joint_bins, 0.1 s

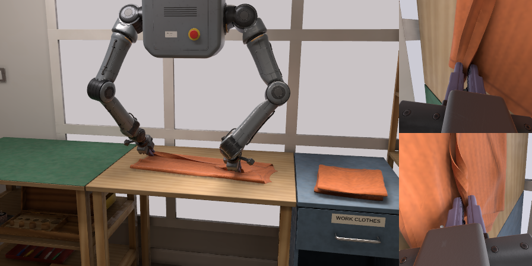R joints -13 30 -96 75 79 -26 -36, 112 -222 833, 74 -11 -67, 66 -10 75, 10. L joints -30 19 -15 84 5 -3 -75, 307 264 826, 73 -11 -67, -66 10 -74, 10. Torso joints 751. Base. Camera -1789 -406 1478, 95 18 -24, 19 -98 0

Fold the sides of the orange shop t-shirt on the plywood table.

126 129 132 130 126 130 126 62 128 128 128 129 128 127 128 63 128 128 128 128
